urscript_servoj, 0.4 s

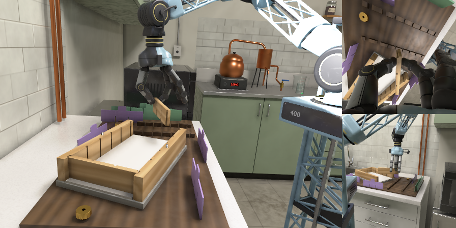R joints 86 52 75 111 126 -69 18, 540 -334 150, -6 3 -100, -99 13 7, 5, tips 0 -16 175, 30 99 175, 0 13 177, -30 96 176. Torso joints 562. Camera 865 461 331, -42 -87 -26, -90 42 6
servoj([1.5059, 0.9084, 1.3140, 1.9298, 2.2025, -1.2096, 0.3193])
rq_move(246)
set_thumb([0.000, -0.016, 0.175])
set_index([0.030, 0.099, 0.175])
set_middle([0.000, 0.013, 0.177])
set_ring([-0.030, 0.096, 0.176])
set_torso([0.562])

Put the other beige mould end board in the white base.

servoj([1.4320, 0.9649, 1.3451, 1.8874, 2.1448, -1.2771, 0.0777])
rq_move(255)
set_thumb([0.000, 0.006, 0.165])
set_middle([0.000, -0.021, 0.159])
set_ring([-0.030, 0.095, 0.176])
